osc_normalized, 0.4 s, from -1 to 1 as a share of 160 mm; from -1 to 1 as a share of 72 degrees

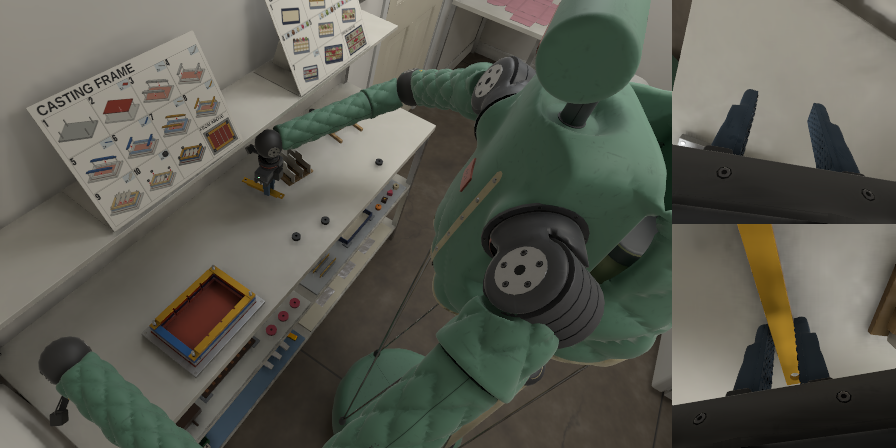R 649 -415 862, 0 0 -100, -27 -96 0, 19. L 844 360 936, -1 0 -100, 98 -19 -1, 46. Base. Camera 389 625 2027, 1 -63 -78, -98 -15 12

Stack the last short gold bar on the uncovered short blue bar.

[-0.034, 0.645, 0.149, -0.004, -0.012, 0.403, 0.99, 0.000, 0.003, -0.001, 0.000, 0.000, 0.000, 0.17, 0.000, 0.000, 0.000]
